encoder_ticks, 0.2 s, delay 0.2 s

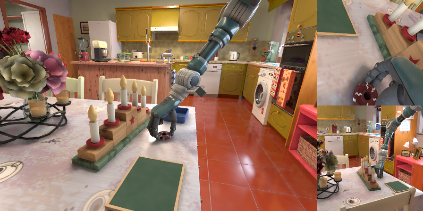R joints 10 58 -65 84 41 -6 9, 362 -267 14, 0 1 -100, 83 55 0, 46, tips 16 12 125, 24 73 125, 6 73 125, -10 40 66, -22 39 59. Torso joints 915. Base. Camera 314 284 297, 12 -95 -30, -99 -13 2
2166,2705,1305,3002,2512,1982,2152,46,16,12,125,24,73,125,6,73,125,-10,40,66,-22,39,59,915,0,0,2048

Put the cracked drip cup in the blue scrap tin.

2143,2733,1338,3049,2502,1965,2161,29,15,29,123,23,65,124,6,65,123,-10,40,61,-21,40,56,915,0,0,2048
